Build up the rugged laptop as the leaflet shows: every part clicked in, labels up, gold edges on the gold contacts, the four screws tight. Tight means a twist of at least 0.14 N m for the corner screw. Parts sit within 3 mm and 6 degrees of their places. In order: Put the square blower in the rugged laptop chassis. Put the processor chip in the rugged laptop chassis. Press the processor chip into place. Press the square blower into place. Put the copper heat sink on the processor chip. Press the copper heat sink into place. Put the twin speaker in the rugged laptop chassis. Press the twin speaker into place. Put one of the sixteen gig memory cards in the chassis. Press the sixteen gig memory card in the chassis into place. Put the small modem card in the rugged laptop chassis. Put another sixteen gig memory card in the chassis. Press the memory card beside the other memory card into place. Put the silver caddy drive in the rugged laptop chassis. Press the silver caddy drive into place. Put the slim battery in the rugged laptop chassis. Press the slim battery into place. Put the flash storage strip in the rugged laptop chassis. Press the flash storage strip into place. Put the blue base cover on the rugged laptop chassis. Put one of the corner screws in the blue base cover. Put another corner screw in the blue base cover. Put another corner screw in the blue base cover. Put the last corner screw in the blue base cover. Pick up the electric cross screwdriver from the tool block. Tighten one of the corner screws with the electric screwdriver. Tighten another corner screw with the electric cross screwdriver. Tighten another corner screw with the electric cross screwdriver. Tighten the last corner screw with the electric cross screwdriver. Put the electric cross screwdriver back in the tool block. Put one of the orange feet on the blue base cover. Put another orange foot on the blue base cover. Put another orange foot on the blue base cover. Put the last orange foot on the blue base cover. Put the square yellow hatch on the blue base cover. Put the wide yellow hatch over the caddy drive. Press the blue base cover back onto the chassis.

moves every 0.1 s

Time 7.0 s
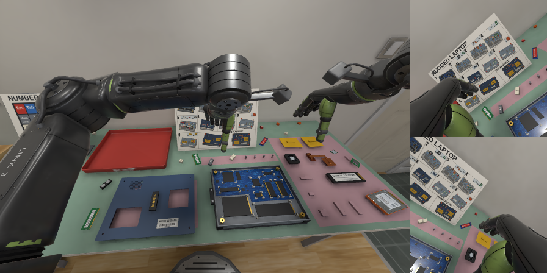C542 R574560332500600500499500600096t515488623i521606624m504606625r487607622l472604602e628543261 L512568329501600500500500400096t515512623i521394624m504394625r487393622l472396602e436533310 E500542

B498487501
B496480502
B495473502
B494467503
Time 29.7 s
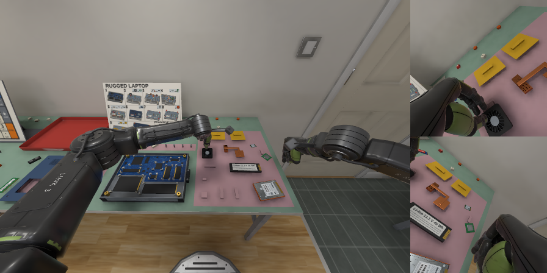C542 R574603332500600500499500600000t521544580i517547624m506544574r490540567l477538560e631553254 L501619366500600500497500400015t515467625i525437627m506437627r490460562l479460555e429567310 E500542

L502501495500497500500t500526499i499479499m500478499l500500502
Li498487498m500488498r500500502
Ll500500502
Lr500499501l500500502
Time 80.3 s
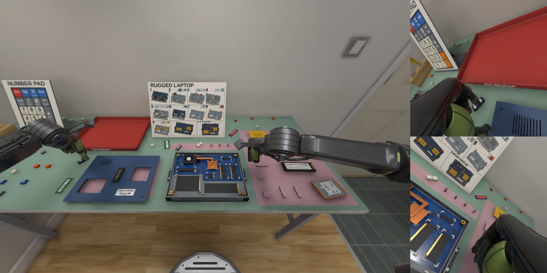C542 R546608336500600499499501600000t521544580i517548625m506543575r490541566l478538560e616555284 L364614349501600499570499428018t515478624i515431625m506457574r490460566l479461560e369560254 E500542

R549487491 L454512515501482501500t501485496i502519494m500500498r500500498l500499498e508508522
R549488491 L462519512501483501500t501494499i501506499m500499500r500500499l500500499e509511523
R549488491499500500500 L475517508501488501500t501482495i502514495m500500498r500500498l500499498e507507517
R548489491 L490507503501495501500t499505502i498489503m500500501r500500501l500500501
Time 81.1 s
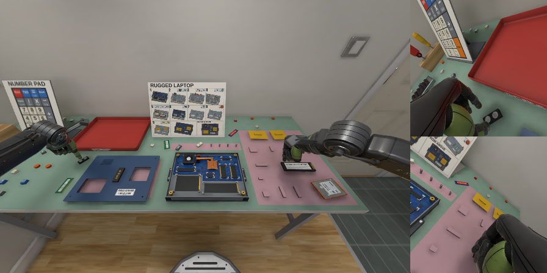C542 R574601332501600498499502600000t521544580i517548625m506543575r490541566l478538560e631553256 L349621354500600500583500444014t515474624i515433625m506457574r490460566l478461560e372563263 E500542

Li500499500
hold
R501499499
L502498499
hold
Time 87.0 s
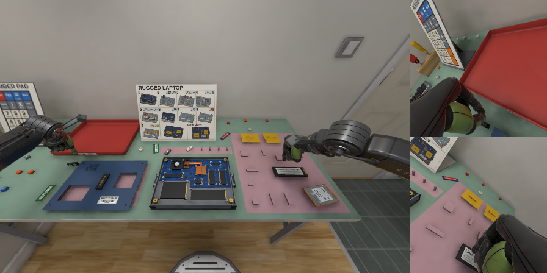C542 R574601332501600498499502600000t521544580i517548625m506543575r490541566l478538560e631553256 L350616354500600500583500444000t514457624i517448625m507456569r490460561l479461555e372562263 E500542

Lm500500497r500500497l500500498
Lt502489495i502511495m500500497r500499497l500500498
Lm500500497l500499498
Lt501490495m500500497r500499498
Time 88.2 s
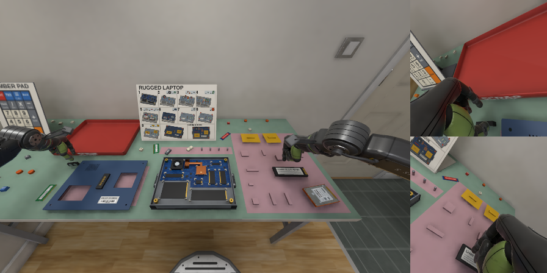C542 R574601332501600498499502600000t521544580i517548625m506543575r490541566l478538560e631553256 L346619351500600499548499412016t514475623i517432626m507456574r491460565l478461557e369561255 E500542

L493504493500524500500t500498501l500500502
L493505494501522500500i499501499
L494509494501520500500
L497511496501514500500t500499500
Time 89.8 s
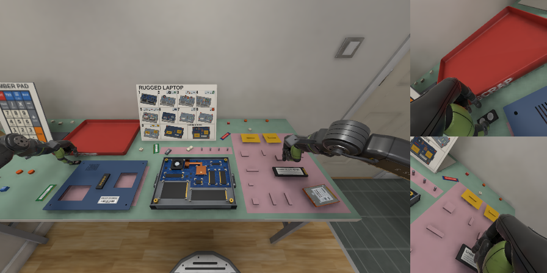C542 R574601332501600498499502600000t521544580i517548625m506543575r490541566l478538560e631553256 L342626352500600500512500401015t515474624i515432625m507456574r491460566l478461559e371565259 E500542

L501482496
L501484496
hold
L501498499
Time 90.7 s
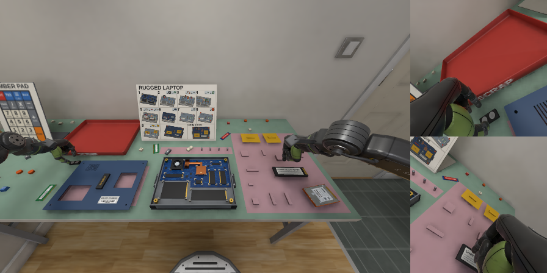C542 R574601332501600498499502600000t521544580i517548625m506543575r490541566l478538560e631553256 L342625351500600500512500401015t515474624i515431625m507456574r491460566l478461559e370565257 E500542

L501518497500499500500
L501510499
L501503499
hold
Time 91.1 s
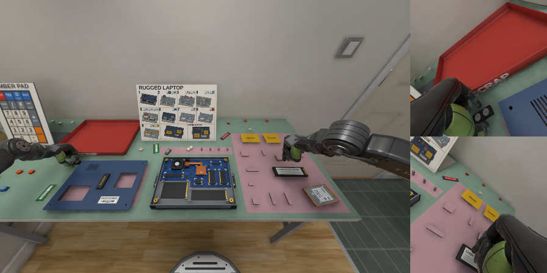C542 R574601332501600498499502600000t521544580i517548625m506543575r490541566l478538560e631553256 L342630351500600500513500401015t515474624i515432625m507456574r491460566l478461559e370566258 E500542

hold
Lt500498500i500500501
Lt500496500i500503500
Lt500496500i500503500
L500500499t500496500i500505500
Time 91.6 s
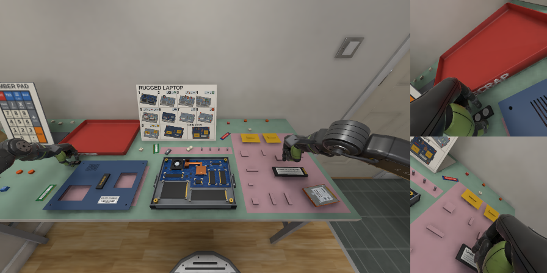C542 R574601332501600498499502600000t521544580i517548625m506543575r490541566l478538560e631553256 L342630351500600501513501401011t515470624i515433626m507456574r491460566l478461559e370566257 E500542

Lt500496500
Li501505500
Lt500497500i501506500
Lt500497500i501507500
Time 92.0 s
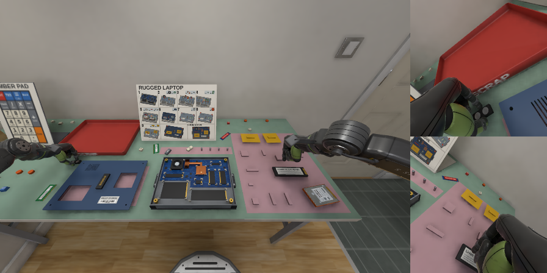C542 R574601332501600498499502600000t521544580i517548625m506543575r490541566l478538560e631553256 L342630351500600501513501401006t515467624i515435627m507456574r491460566l478461559e370566258 E500542

Lt500496500i501508499
Lt500499499i501506498
L501500498t501494498i502511497m500501499r500500499l501500499
Lt501488496i502515495m500500497r500500497l501500497
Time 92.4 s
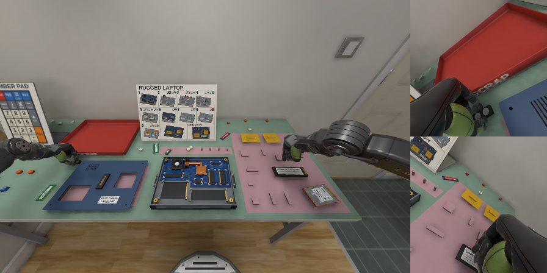C542 R574601332501600498499502600000t521544580i517548625m506543575r490541566l478538560e631553256 L343630351500600500513500401004t515467624i516438626m507456574r491460565l479461559e370566258 E500542

Lt502485495i503516495
L500500498m500500497r500500497l501500497
Lt502485495m500500497r500500497l501500498
Lm500500497l500500498
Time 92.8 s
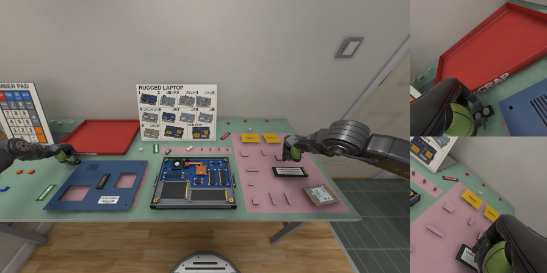C542 R574601332501600498499502600000t521544580i517548625m506543575r490541566l478538560e631553256 L342630351500600500513500401003t515466624i517439626m507456570r491460561l480461555e370566258 E500542

Li501516495m500500497r499500497l500500498
L500499499
L500496499m500500497r500499497l500499498
L501492500
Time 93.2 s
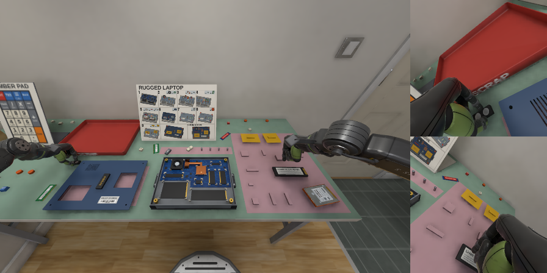C542 R574601332501600498499502600000t521544580i517548625m506543575r490541566l478538560e631553256 L343629350500600500513500401004t515466624i515439626m507456566r490460558l479460553e370566257 E500542

L502483500m500500497r500499498l500499498
L504473499
L517471499500501500500m500499498r499499499l500499499
L533475499
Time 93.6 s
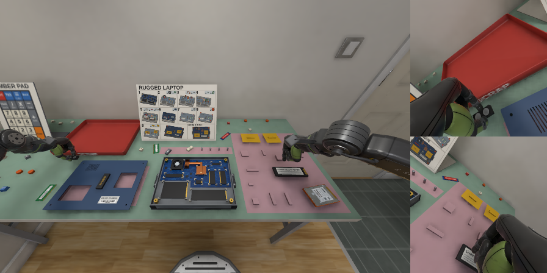C542 R574601332501600498499502600000t521544580i517548625m506543575r490541566l478538560e631553256 L348619350500600500512500401004t515466624i515439626m507455564r490459557l478459551e369563255 E500542

L545484498500501500500
L550492497500501500500m500500499r500498499
L553498497500501500500
L554500498500501500500
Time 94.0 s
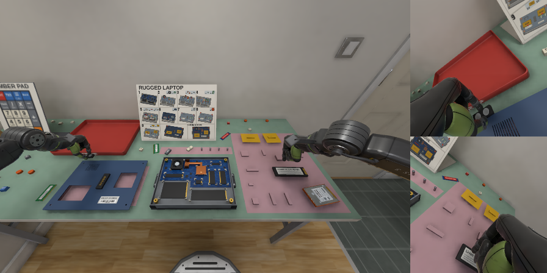C542 R574601332501600498499502600000t521544580i517548625m506543575r490541566l478538560e631553256 L369617350499600500511500401004t515466624i515439626m507455563r490457556l478459551e367560250 E500542

L554500498
L554499498500501499500
L554499498
L554499498500502500500e504504514
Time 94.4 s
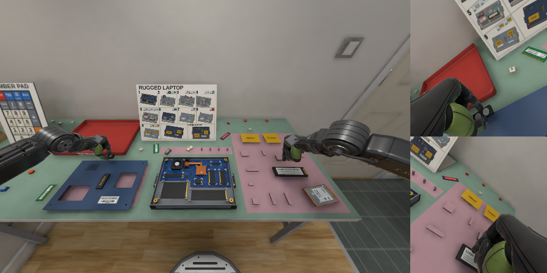C542 R574601332501600498499502600000t521544580i517548625m506543575r490541566l478538560e631553256 L393617349500600500510500400004t515466624i515439626m507455563r490457556l478459551e368562252 E500542

L553499498e506503519
L553498499e507507520
L553499498499501500500
L553499498
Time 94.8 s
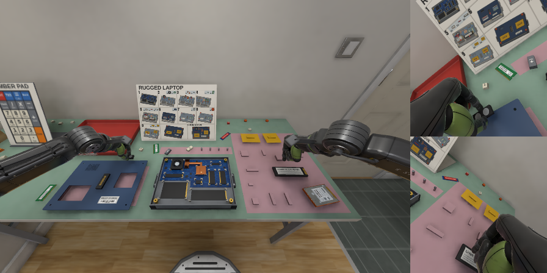C542 R574601332501600498499502600000t521544580i517548625m506543575r490541566l478538560e631553256 L416617349500600499508499400004t515466624i515439626m507455563r490457556l478459551e371565261 E500542

L554499498500501499500
L553499498
L553499498500502500500
L553499498e524509534
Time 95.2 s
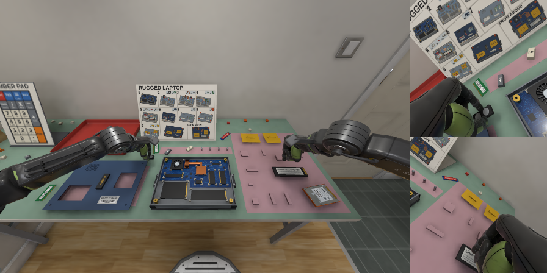C542 R573601332501600498499502600000t521544580i517548625m506543575r490541566l478538560e631553256 L439617348500600500506500400004t515466624i515439626m507455563r490457556l478459551e378570274 E500542

L553499498
L553499498500501500500
L553499497
L553499497500501500500
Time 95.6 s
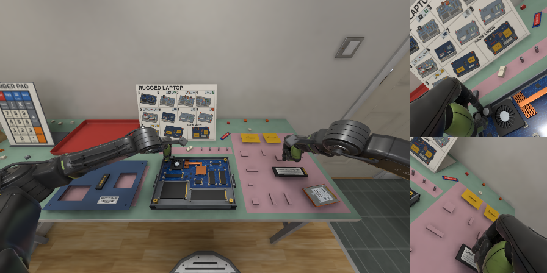C542 R573601332501600498499502600000t521544580i517548625m506543575r490541566l478538560e630553256 L462617348500600499505499400004t515466624i515439626m507455563r490457556l478459551e391575288 E500542

L553499497501502500500e540506530
L553499498e542504528
L552499498500501500500e545504525
L552499498500501500500e546503522
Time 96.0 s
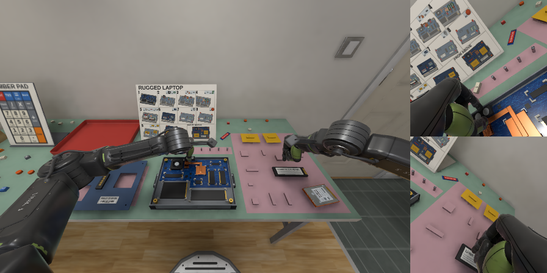C542 R573601332501600498499502600000t521544580i517548625m506543575r490541566l478538560e630553256 L485617347500600499503499400004t515466624i515439626m507455563r490457556l478459551e409577300 E500542

L552499498
L552499497
L548504497501501500500
L541511498
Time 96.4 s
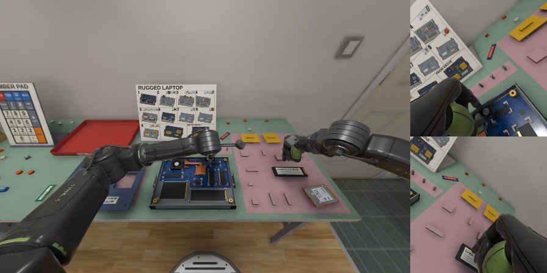C542 R573601332501600498499502600000t521544580i517548625m506543575r490541566l478538560e630553256 L507618346499600500501500400004t515466624i515439626m507455563r490457556l478459551e429579307 E500542

L526511498500501499500
hold
hold
L499499499
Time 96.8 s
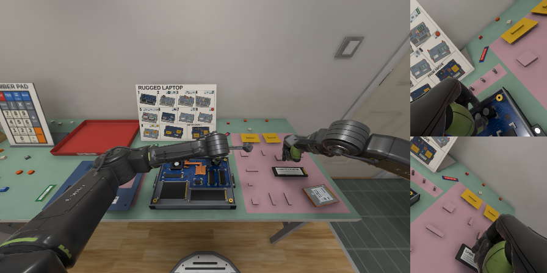C542 R573601332501600498499502600000t521544580i517548625m506543575r490541566l478538560e630553256 L511621346500600500501500400004t515466624i515439626m507455563r490457556l478459551e436581307 E500542

hold
L499501499
L498503499
L498504499
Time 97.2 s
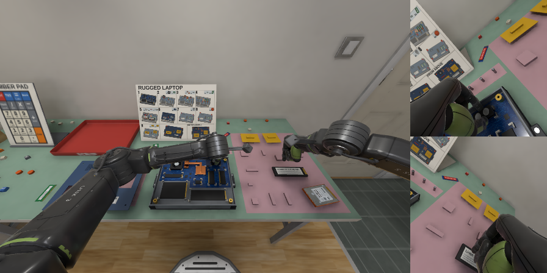C542 R573601332501600498499502600000t521544580i517548625m506543575r490541566l478538560e630553256 L511622346500600500501500400004t515466624i515439626m507455563r490457556l478459551e435581307 E500542

L498505499e500500500
Le500498501
hold
L499499499
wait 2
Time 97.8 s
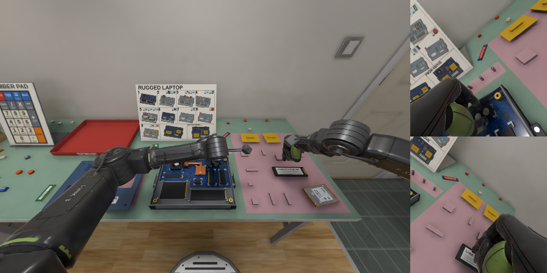C542 R573601332501600498499502600000t521544580i517548625m506543575r490541566l478538560e630553256 L511623346500600500501500400004t515466624i515439626m507455563r490457556l478459551e435581307 E500542

hold
L498499499
L497499499
hold
hold
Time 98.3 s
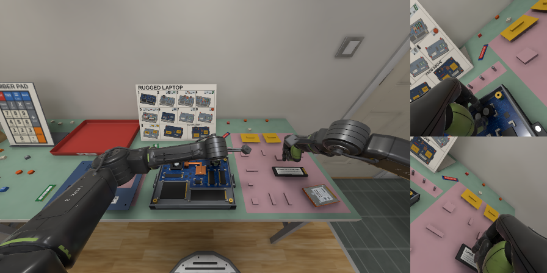C542 R573601332501600498499502600000t521544580i517548625m506543575r490541566l478538560e630553256 L511623346500600500501500400004t515466624i515439626m507455563r490457556l478459551e434581307 E500542

Lt501486496i503516494
L499501498505501501500
L499502497513501501500
L499503497512500500500
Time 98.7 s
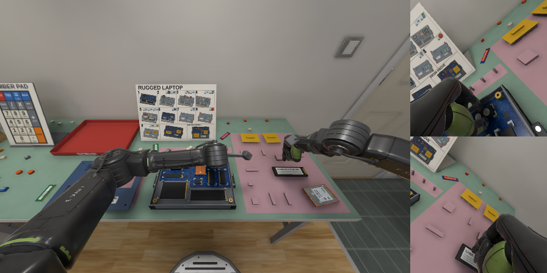C542 R573601332501600498499502600000t521544580i517548625m506543575r490541566l478538560e630553256 L511623346499599511500511401005t515467625i516440626m507455563r490457556l478459551e434582307 E500542

L499504498
L499503499501500500500
hold
L498502499
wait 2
L499500499t501491497i501511497
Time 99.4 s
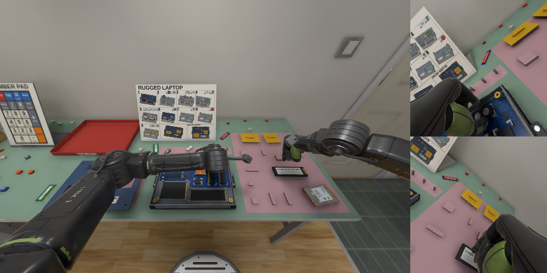C542 R573601332501600498499502600000t521544580i517548625m506543575r490541566l478538560e630553256 L511624346500599513500513401004t515467624i516439626m507455563r490457556l478459551e434583307 E500542

Lt500498499i500503499
Lt500502500i500499500
L498499500t500504500i500497499
L498497499t500506500i500494499m500500501r500501501l500500501
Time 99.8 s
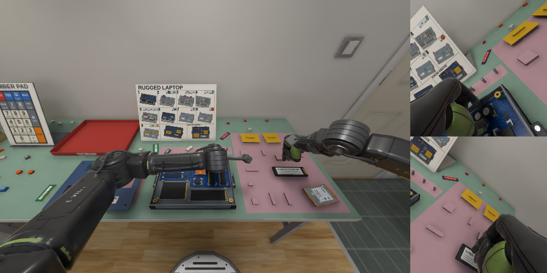C542 R573601332501600498499502600000t521544580i517548625m506543575r490541566l478538560e630553256 L510624346499599513500513401009t515470624i516437625m507455563r490457556l478459551e434583306 E500542

L499494499t500506500m500501505r500502503l500500503
L500490496t500503500i499497500m500501506r500503504l500501503
L500487493m499500506r500501506l501502505
L499491495i500501500m499500506l500501503
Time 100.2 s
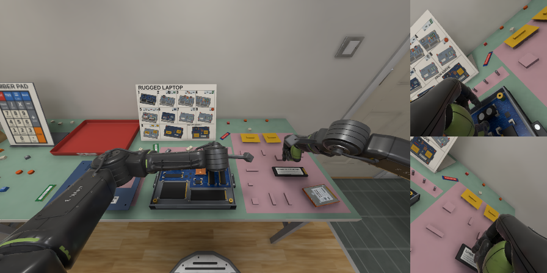C542 R573601332501600498499502600000t521544580i517548625m506543575r490541566l478538560e630553256 L511620344500599513500513401015t515474624i515432625m506456569r490460562l478460556e434582307 E500542

L499496498m500500505r500500502l500500503
L499499499i500501500m500501504r500500502l500500502
Lm500500502r500500502
Lt500499500
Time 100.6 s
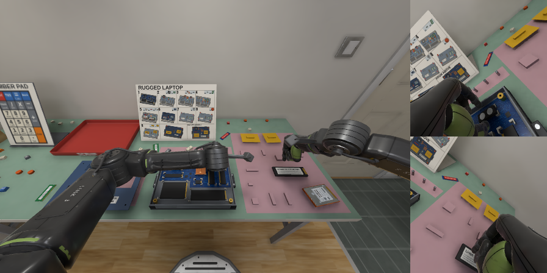C542 R573601332501600498499502600000t521544580i517548625m506543575r490541566l478538560e630553256 L511620344499599513500513401014t515474624i515433625m506457574r490459564l478460558e434581307 E500542

Lt515495500i500492501m500500505r500500502l501500501
Lt539476492i501463497m498489532r500501516l501503506
Lt549457477i504442486m496447551r496476548l497494529
Lt535444462i508442476m497403529r492425548l487460544
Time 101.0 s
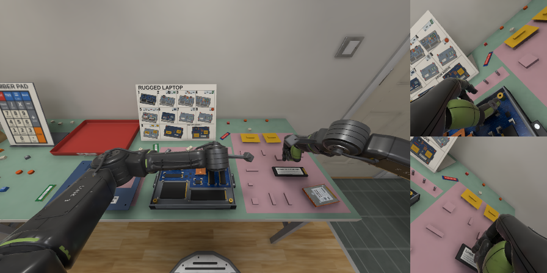C542 R573601332501600498499502600000t521544580i517548625m506543575r490541566l478538560e630553256 L511620344499599513500513401022t562443611i517385619m503427622r488451602l481459579e434581307 E500542

Lt502443456i509463477m500404494r493403518l478424524
Lt492464470i508481484m502443476r496421483l482429500
Lt489483487i504495496m502489492r500472486l495461487
Lt495499501i499507507m500508506r500494495l501490492
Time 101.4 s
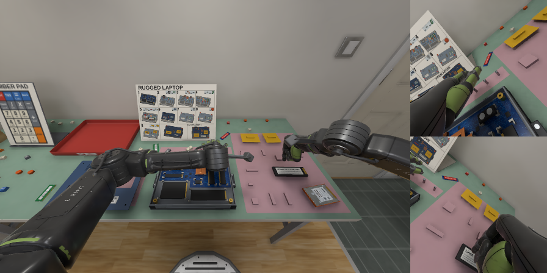C542 R573601332501600498499502600000t521544580i517548625m506543575r490541566l478538560e630553256 L511620344499599513500513401027t560398574i526359600m504353608r482361604l458384592e434581307 E500542

Lt496513510i491538525m499544520r501519512l502502501
Lt490527513i491569527m500586501r504569512l507537513
Lt479540508i495581514m502590464r507593478l515571495
Lt468545496i499553502m503556454r506572453l516568467
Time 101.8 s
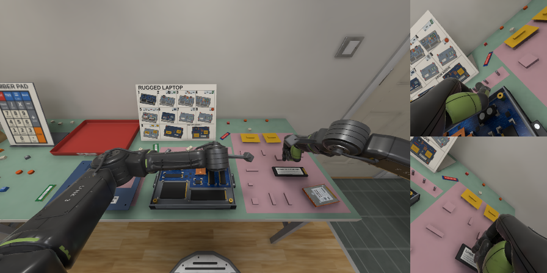C542 R573601332501600498499502600000t521544580i517548625m506543575r490541566l478538560e630553256 L511620344499599513500513401000t542430588i516437628m505450597r488448601l473441598e434581307 E500542

Lt476531494i500523497r504528454l504538458
Lt486516496m501503491l505508473
Lt496505498i500503499m500501494r500500492
L499500499499500500500t498502499i500503499m500500495l502499497
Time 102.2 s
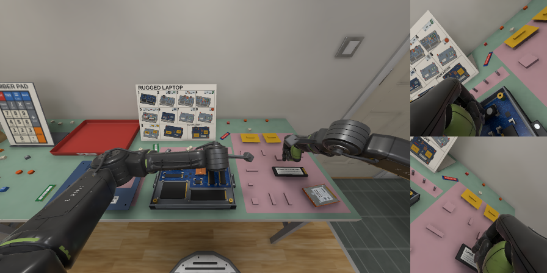C542 R573601332501600498499502600000t521544580i517548625m506543575r490541566l478538560e630553256 L511620344499599513500513401000t523454582i517449625m506457577r490460567l477462561e434581307 E500542

L499504501493500500500i501504499
L499509502487500499500t499501499
L499512501490500499500t499501499m500500499
L499513499
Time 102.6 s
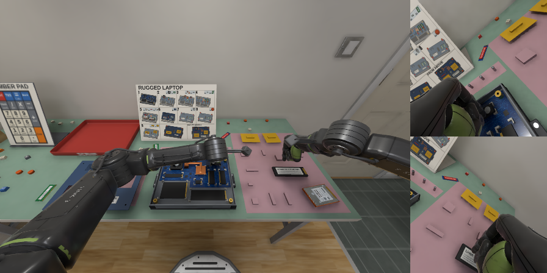C542 R573601332501600498499502600000t521544580i517548625m506543575r490541566l478538560e630553256 L511623345501600501500501400000t522456581i518454624m506457575r490460566l478461560e434582307 E500542

L499516497
L499517497
L498518496i499497501
L498519496
Li499495502
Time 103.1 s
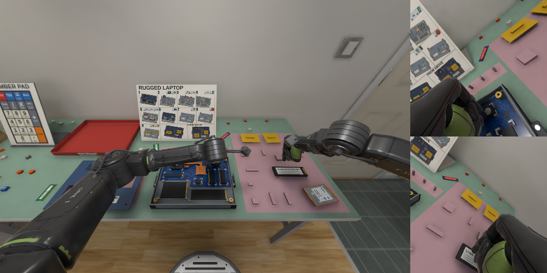C542 R573601332501600498499502600000t521544580i517548625m506543575r490541566l478538560e630553257 L511623347502600502500502400000t521456580i518456623m506457574r490460566l478461560e434583307 E500542

hold
hold
L499500498498500501500
L499497496i499494502
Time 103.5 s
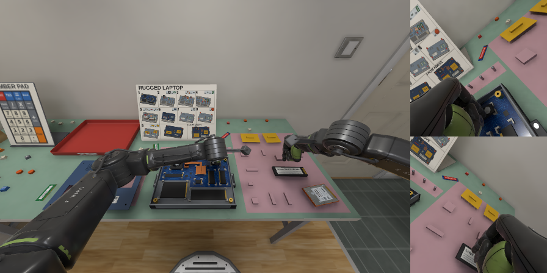C542 R573601332501600498499502600000t521544580i517548625m506543575r490541566l478538560e630553256 L511622346501600501500501400000t521456580i517453624m506457574r490460566l478461560e434583307 E500542

L499488498499500501500i499494502
L498478498i500498501
L499481498i500499500
L499492498i500502499
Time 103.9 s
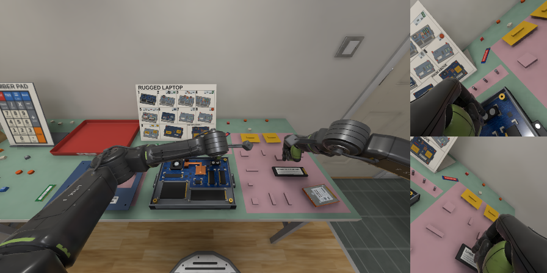C542 R573601332501600498499502600000t521544580i517548625m506543575r490541566l478538560e630553256 L510617345500600500500500400000t521456580i517451625m506457574r490460566l478461560e434580308 E500542

hold
Li500501500
Li500502500
Lt499499508i499494502
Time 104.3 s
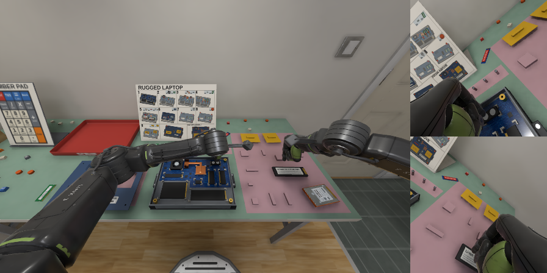C542 R573601332501600498499502600000t521544580i517548625m506543575r490541566l478538560e630553256 L510616345500600500500500400000t521456581i517452624m506457574r490460566l478461560e434580307 E500542

Lt498508529i498474504
Lt495532542i497454502
Lt495551533i499455498
Lt496545514i500466495l501500500
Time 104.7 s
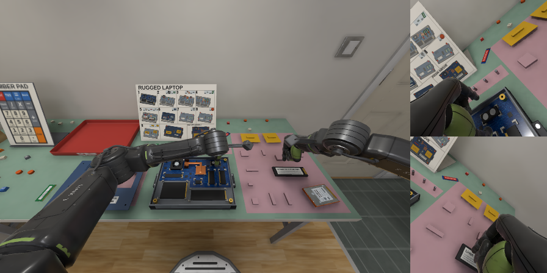C542 R573601332501600498499502600000t521544580i517548625m506543575r490541566l478538560e630553256 L510616345500600500500500400048t516494625i515406627m506457574r490460566l478461560e434580308 E500542

Lt499528500
hold
Lt500504499i500497499
L498499500t499496501i500502501
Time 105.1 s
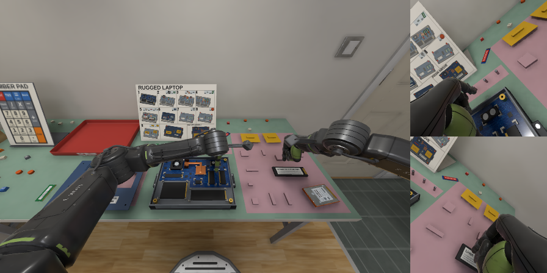C542 R573601332501600498499502600000t521544580i517548625m506543575r490541566l478538560e630553256 L510616345500600500500500400070t515512623i515395624m506457574r490460566l479461560e434580308 E500542

L484499505500507500500t499489501i500512501
L464499513500516500500t500489501
L451499518500521500500t500489499i500512496e443493487
L448500519500522500500t500490494i500511488e443490483
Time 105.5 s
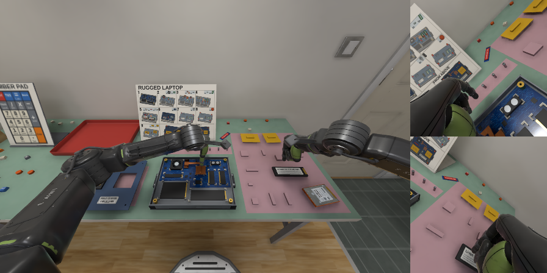C542 R573601332501600498499502600000t521544580i517548625m506543575r490541566l478538560e630553256 L495617351500600500477500403048t515497624i515412623m506457574r490460566l479461560e419579304 E500542

L449499519500522499500t500488487i501513483e449489481
L450499519500522499500t501489484i501510487
L450498519500522500500t501490488
L449499519500522500500t500495494i500503499
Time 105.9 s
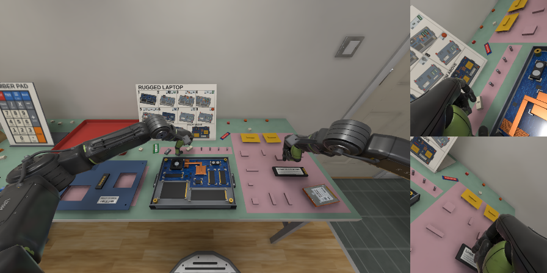C542 R573601332501600498499502600000t521544580i517548625m506543575r490541566l478538560e630553256 L474616360500600500447500415027t516483608i516424608m506457574r490460566l479461560e400574296 E500542

L450499519500522499500t500497498i500503500
L449499519500523500500t500499499i500501500
L450499519500523500500t500496499i500503499m500500499r500500499l500500499
L450499519500523500500t500499500i500501500m500499500r501500500
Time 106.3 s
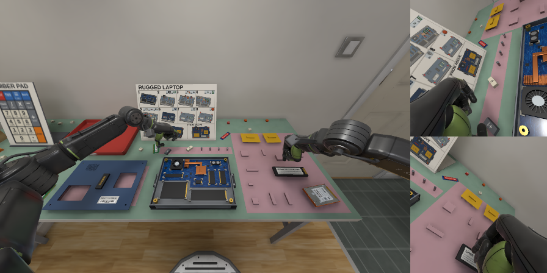C542 R573601332501600498499502600000t521544580i517548625m506543575r490541566l478538560e630553256 L452616368500600500422500437023t516480606i517427607m506457574r490460566l478461559e393572291 E500542

L451501518500523500500t500498500i500504499m500500499r500500499
L452503518500523500500t500501500i500501500m500500501r500500501
L463513514500522500500t501500500i500499500l500500501
L476525508500520500500
